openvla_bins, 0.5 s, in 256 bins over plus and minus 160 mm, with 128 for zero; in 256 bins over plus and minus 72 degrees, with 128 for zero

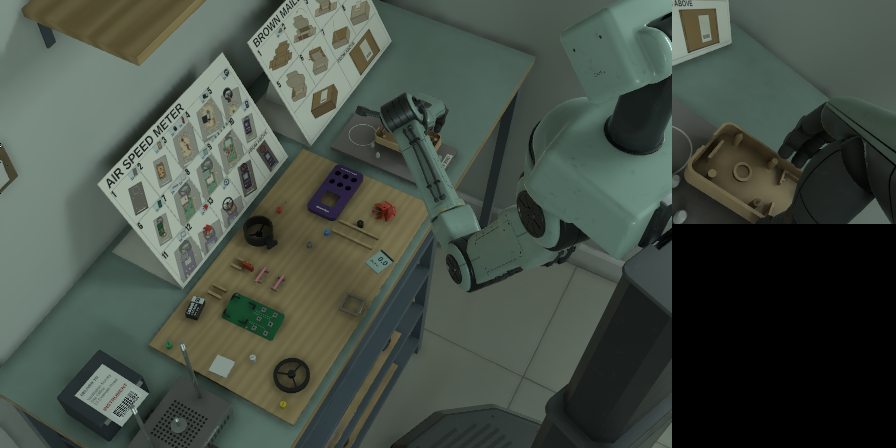R 184 -203 1924, 4 51 86, 49 -76 43, 69, tips 20 11 149, 27 99 150, 5 99 150, -15 98 145. Base. Camera 2288, -1 -59 -81

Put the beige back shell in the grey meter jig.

127 136 122 124 124 130 120 128 128 128 128 128 128 128 128 128 128 128 128 128 128 128
